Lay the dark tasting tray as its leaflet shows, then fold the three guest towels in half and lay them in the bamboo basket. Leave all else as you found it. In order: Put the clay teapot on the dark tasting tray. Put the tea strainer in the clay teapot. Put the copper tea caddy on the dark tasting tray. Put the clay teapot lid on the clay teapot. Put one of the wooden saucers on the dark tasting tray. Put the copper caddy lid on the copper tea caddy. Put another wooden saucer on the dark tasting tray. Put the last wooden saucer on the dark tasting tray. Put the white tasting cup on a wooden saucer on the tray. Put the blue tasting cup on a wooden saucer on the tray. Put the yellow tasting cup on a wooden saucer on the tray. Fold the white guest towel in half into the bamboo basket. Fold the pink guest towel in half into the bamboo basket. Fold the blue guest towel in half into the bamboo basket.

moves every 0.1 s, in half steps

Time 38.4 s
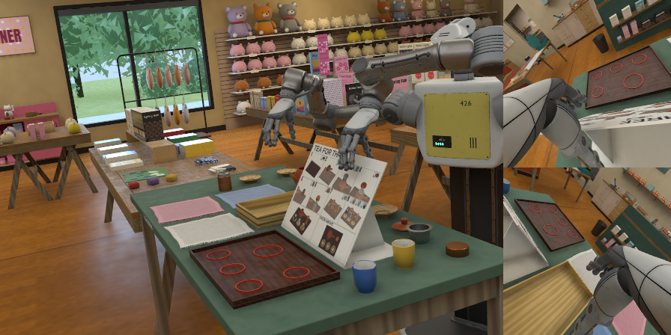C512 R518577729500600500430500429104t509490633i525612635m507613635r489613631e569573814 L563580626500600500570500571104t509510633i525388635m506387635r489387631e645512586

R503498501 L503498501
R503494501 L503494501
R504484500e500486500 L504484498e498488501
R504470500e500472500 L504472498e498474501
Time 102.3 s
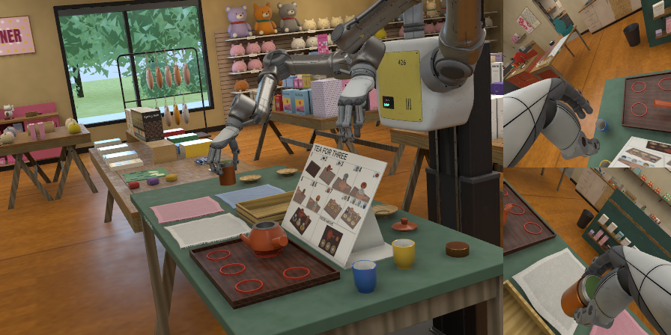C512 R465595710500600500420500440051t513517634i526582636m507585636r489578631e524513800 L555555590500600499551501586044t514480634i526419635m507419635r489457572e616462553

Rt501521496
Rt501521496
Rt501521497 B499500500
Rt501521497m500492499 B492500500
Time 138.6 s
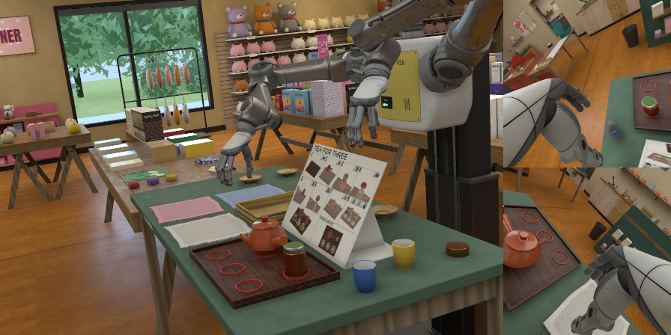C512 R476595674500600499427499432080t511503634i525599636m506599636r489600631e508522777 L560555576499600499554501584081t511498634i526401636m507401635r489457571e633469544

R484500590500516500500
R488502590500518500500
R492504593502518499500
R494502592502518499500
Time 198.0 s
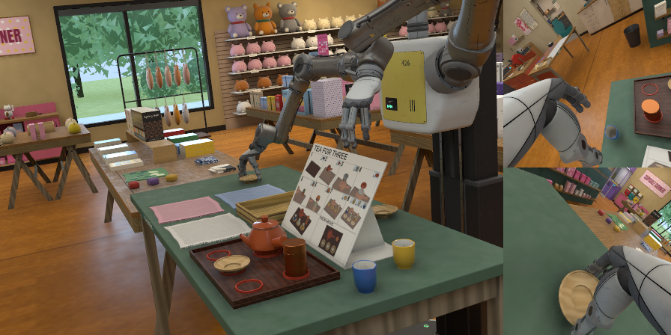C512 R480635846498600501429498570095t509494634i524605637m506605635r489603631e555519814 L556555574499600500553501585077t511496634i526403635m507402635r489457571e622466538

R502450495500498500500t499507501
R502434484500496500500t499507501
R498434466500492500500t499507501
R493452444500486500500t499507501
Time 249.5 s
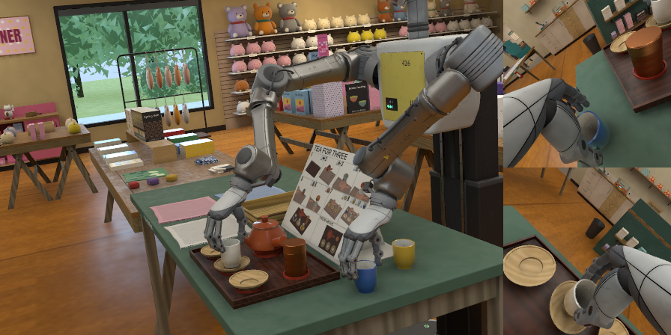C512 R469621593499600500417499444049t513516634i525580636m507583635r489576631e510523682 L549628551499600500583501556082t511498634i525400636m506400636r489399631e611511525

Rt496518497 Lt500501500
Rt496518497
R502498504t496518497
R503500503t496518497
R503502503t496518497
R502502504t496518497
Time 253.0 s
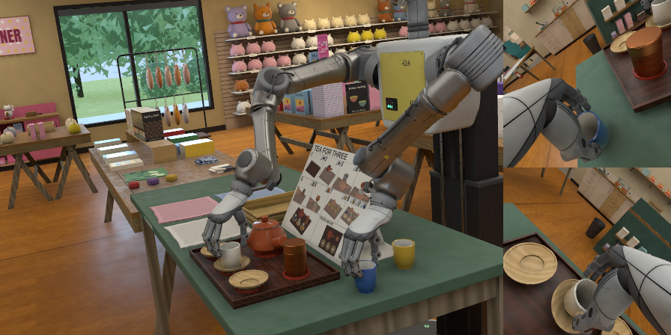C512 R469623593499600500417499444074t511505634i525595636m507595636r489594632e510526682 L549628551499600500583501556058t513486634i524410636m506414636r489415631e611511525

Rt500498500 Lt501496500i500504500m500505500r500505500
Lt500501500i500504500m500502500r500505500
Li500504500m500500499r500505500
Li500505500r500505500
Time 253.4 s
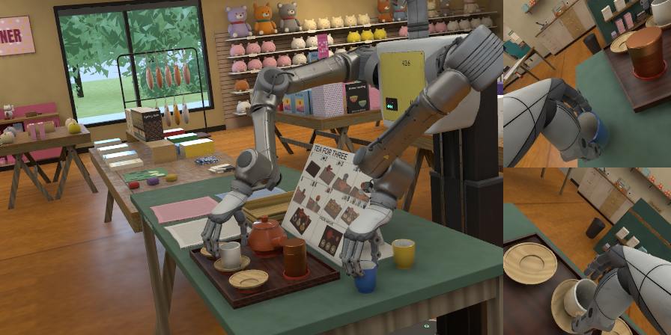C512 R469623593499600500417499444077t511504634i525597636m507597636r489598632e510525682 L549628551499600500583501556055t512487634i524415636m506415635r489421631e611511525

Li500505500r500505500
Li500506500r500505500
Li500506500r499500500
Li500506500r500499500
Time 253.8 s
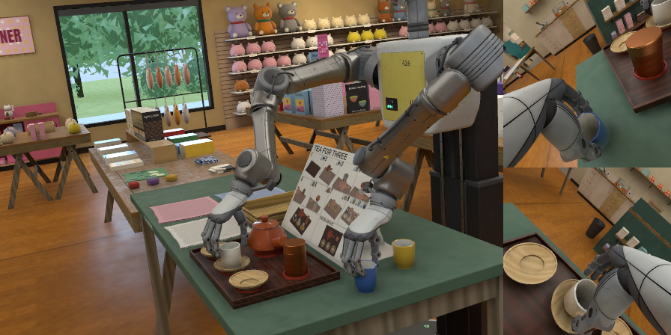C512 R469623593499600500417499444077t511504634i525597636m507597636r489598632e510525682 L549628551499600500583501556054t512488634i525420636m506415635r489424631e611511525

Lt501493499i500502499m500501500r500498500
Lt501486499i500505499m500502500
Lt501481498i499508498m500504500r500501500
Lt501484498
Lt501483498i499512498m500506499r500503499
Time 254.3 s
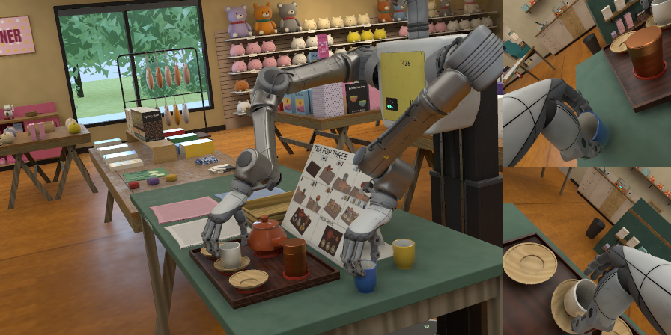C512 R469623593499600500417499444077t511504634i525597636m507597636r489598632e510525682 L549628551499600500583501556049t513484634i525420636m506416635r489423631e611511525

Lt501484498
Lt501483498
Lt501483498r500501500
R503496503 L501496502t501483498
R503476503 L502480499t501483497
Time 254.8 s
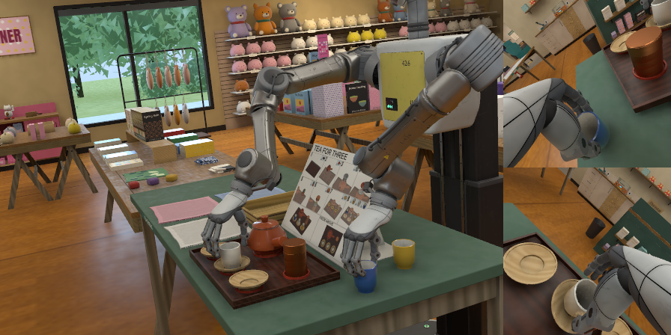C512 R469623593499600500417499444077t511504634i525597636m507597636r489598632e510525682 L549628551499600500583501556049t513484634i525421636m506417635r489424631e611511525

R500454504 L503460497t501483497
R496432517502500499500 L499440494t501483498
R494424531e491432524 L494428492t501483498
R484438555e485438541 L480426489t501483498
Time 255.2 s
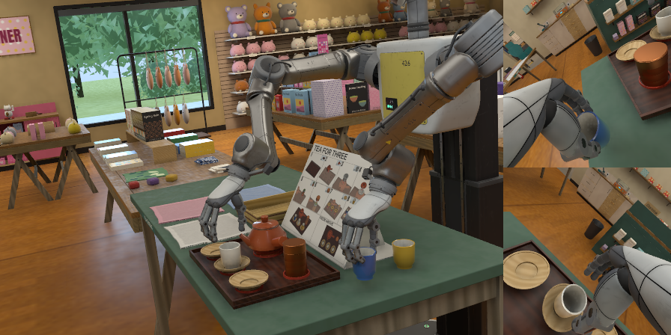C512 R468611595499600500417499444077t511504634i525597636m507597636r489598632e508514686 L549617549499600500583501556049t513484634i525421636m506417635r489424631e616503524

R478462577 L464432487t501483498
R473482590501498497500 L449442487t501483498
R470492591 L441450490t501483498
R471494591e484486570 L437456494t501483498
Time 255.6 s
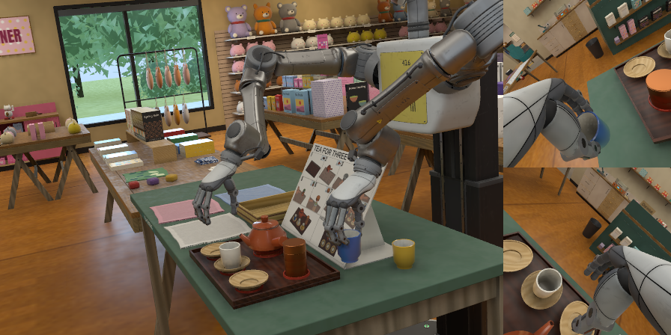C512 R463605612500600500417500444077t511504634i525597636m507597636r489598632e503508702 L538604546499600500583501556049t513484634i525421636m506417635r489424631e615495526

R475494589e487484566 L434462498500502500500t501483498e454480520
R476492591e491486569 L431472506t501483498
R474492592e492492569 L428480515499504503500t501483498
R472494592e496492567 L427490523499506503500t500483498
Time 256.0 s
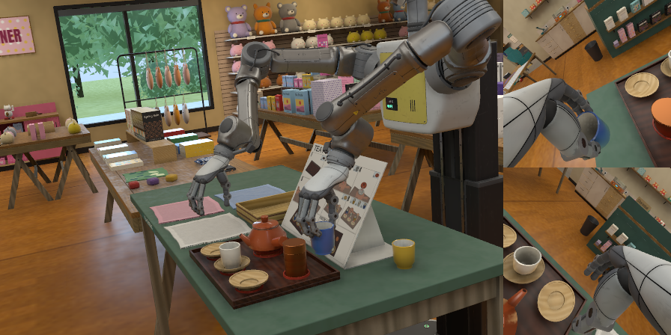C512 R457604631500600500417500444077t511504634i525597636m507597636r489598632e501505718 L523599547499600500584500555049t513484634i525421636m506417635r489424631e605492530

R471492591e499492564 L428494524t500483498
R475492589500502500500e503488562 L428494524500504500500t500483497
R480492591e505488563 L429494526500506500500t500482497
R489494592500502500500e507494567 L429494526t500483497
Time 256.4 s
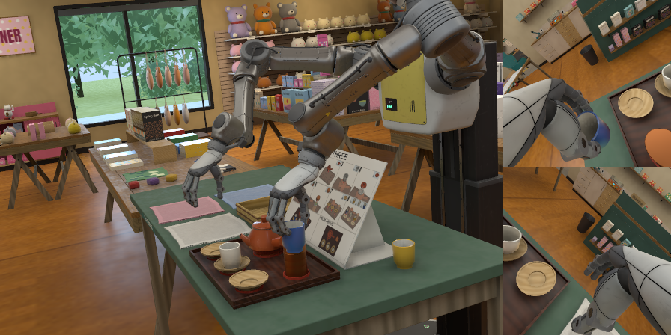C512 R451603651499600500417500444077t511504634i525597636m507597636r489598632e502502734 L507598552500600500586500551049t513484634i525421636m506417635r489424631e592493536

R497496595499504498500e510494570 L430494525499504503500t500483498
R505498593499506498500 L431496527499506503500t500483498
R513498592502506499500 L430496530499506503500t500483498
R515498591502506499500 L436496538499506503500t500483498
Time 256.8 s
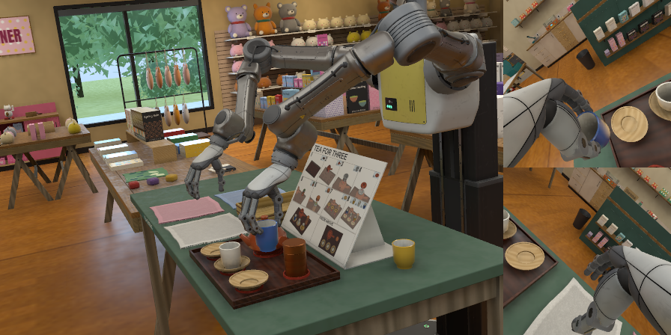C512 R452602670500600500415500447077t511504634i525597636m507597636r489598632e505501751 L491598558500600500588500548049t513484634i525421636m506417635r489424631e581496543

R516498593500506500500 L442496549501506502500t500483498
R518500592499508498500 L455498556500506500500t500483498
R517500591499508498500e528494560 L463498566498508501500t500483498
R517500591502506499500 L467498571499508503500t500483497
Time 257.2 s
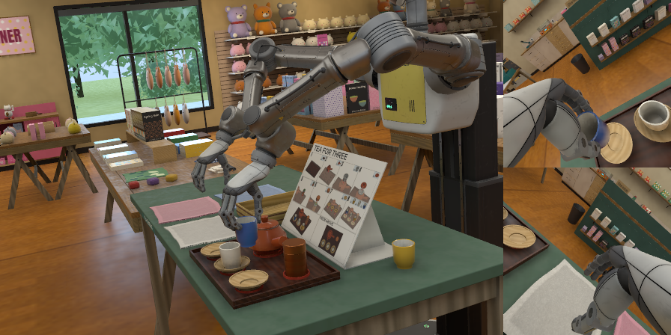C512 R455602690500600500412500452077t511504634i525597636m507597636r489598632e512501768 L480597570500600500590500544049t513484634i525421636m506417635r489424631e571499551

R517498591502506499500 L469498570501508502500t500483497
R517498591502506499500 L471498569501508502500t500483497
R516498589500506500500 L472498571501508502500t500483498
R517500591499508498500 L472500571500508500500t500483498
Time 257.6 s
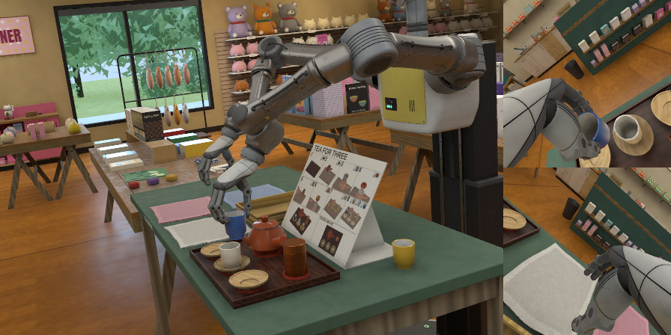C512 R458602710499600500410500456077t511504634i525597636m507597636r489598632e521500782 L473598585499600500592501538049t513484634i525421636m506417635r489424631e563501559

R517500591499508498500 L471500569500508500500t500483498
R517498591500506500500 L471498569501506502500t500483498e465514550
R518498588502506499500 L473498568501506502500t500483498e464516553
R514498568502506499500 L473498570499508503500t500483498i498511498e466516554
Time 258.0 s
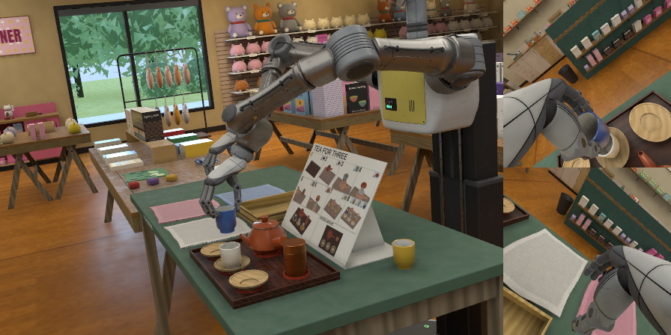C512 R461603730500600500408500461077t511504634i525597636m507597636r489598632e532499794 L466598601500600500594500533049t513484634i525421636m506417635r489424631e556504569

R510496544 L471500569499508503500t500483498
R507498521500502500500 L470500567500508500500t500483498
L473502568500508500500t500483498
R502498499 L473514564501508502500t500483497
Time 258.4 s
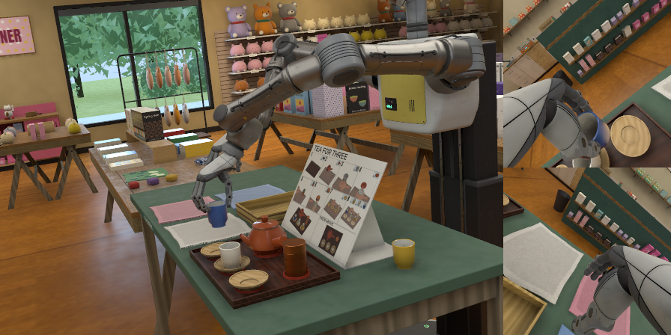C512 R462603736500600500407500462077t511504634i525597636m507597636r489598632e536499797 L459599616500600500596500528049t513484634i524421636m506417635r489424631e550508581

L477530558501506502500t500483497
L486550539501504502500t500483497
L495564519t500483498
L502556504t499483498
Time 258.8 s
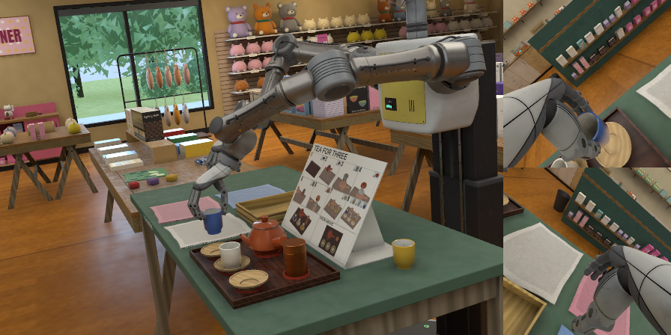C512 R462603736500600500407500462077t511504634i525597636m507597636r489598632e536499797 L455609625500600500597500524049t513484634i524421636m506417635r489424631e546518589

L504538498t499483498
L506518498t499483498
L504504498t499483498
Lt499483498
